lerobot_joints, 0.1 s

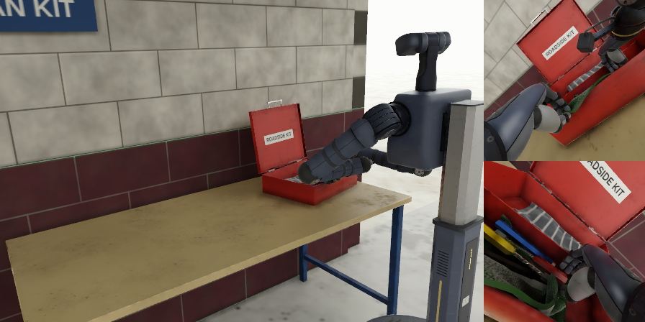R joints 23 13 -24 85 13 -53 10, 632 -125 48, 20 5 -98, 95 25 21, 28, tips 15 25 124, 21 70 125, 4 66 125, -12 70 122, -27 72 109. L joints 47 25 -95 116 -20 -98 96, 476 41 106, 48 5 -88, -87 -9 -48, 0, tips 16 -45 122, 20 -58 125, 4 -56 124, -13 -53 122, -28 -54 109. Torso joints 782. Base. Camera -775 1374 697, 80 -54 -25, -56 -82 -4
{"right_j1.pos": 23.1, "right_j2.pos": 12.7, "right_j3.pos": -24.5, "right_j4.pos": 85.4, "right_j5.pos": 12.8, "right_j6.pos": -53.3, "right_j7.pos": 10.5, "right_grip.pos": 30, "right_thumb_x.pos": 15.3, "right_thumb_y.pos": 24.6, "right_thumb_z.pos": 123.8, "right_index_x.pos": 21.2, "right_index_y.pos": 69.5, "right_index_z.pos": 125.0, "right_middle_x.pos": 4.2, "right_middle_y.pos": 66.4, "right_middle_z.pos": 124.7, "right_ring_x.pos": -12.3, "right_ring_y.pos": 69.9, "right_ring_z.pos": 122.0, "right_little_x.pos": -27.0, "right_little_y.pos": 71.8, "right_little_z.pos": 109.4, "left_j1.pos": 47.5, "left_j2.pos": 24.9, "left_j3.pos": -94.6, "left_j4.pos": 115.7, "left_j5.pos": -19.7, "left_j6.pos": -97.6, "left_j7.pos": 96.2, "left_grip.pos": 0, "left_thumb_x.pos": 15.6, "left_thumb_y.pos": -44.6, "left_thumb_z.pos": 121.9, "left_index_x.pos": 20.5, "left_index_y.pos": -58.3, "left_index_z.pos": 125.3, "left_middle_x.pos": 3.7, "left_middle_y.pos": -55.9, "left_middle_z.pos": 124.3, "left_ring_x.pos": -12.6, "left_ring_y.pos": -52.7, "left_ring_z.pos": 121.7, "left_little_x.pos": -28.0, "left_little_y.pos": -54.0, "left_little_z.pos": 109.4, "t1.pos": 782.5, "forward.pos": 0.0, "left.pos": 0.0, "turn_left.pos": 0.0}

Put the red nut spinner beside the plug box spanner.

{"right_j1.pos": 23.6, "right_j2.pos": 12.8, "right_j3.pos": -24.4, "right_j4.pos": 85.7, "right_j5.pos": 13.3, "right_j6.pos": -54.5, "right_j7.pos": 10.4, "right_grip.pos": 32, "right_thumb_x.pos": 15.5, "right_thumb_y.pos": 24.3, "right_thumb_z.pos": 123.8, "right_index_x.pos": 21.2, "right_index_y.pos": 69.6, "right_index_z.pos": 125.0, "right_middle_x.pos": 4.1, "right_middle_y.pos": 71.6, "right_middle_z.pos": 125.7, "right_ring_x.pos": -12.3, "right_ring_y.pos": 69.8, "right_ring_z.pos": 122.0, "right_little_x.pos": -27.1, "right_little_y.pos": 71.6, "right_little_z.pos": 109.4, "left_j1.pos": 47.5, "left_j2.pos": 24.9, "left_j3.pos": -94.6, "left_j4.pos": 115.7, "left_j5.pos": -19.6, "left_j6.pos": -97.5, "left_j7.pos": 96.2, "left_grip.pos": 0, "left_thumb_x.pos": 16.3, "left_thumb_y.pos": -53.9, "left_thumb_z.pos": 118.2, "left_index_x.pos": 20.0, "left_index_y.pos": -49.1, "left_index_z.pos": 122.1, "left_middle_x.pos": 4.1, "left_middle_y.pos": -53.8, "left_middle_z.pos": 123.1, "left_ring_x.pos": -12.6, "left_ring_y.pos": -53.3, "left_ring_z.pos": 121.7, "left_little_x.pos": -28.0, "left_little_y.pos": -54.5, "left_little_z.pos": 109.4, "t1.pos": 782.3, "forward.pos": 0.1, "left.pos": 0.0, "turn_left.pos": 0.0}
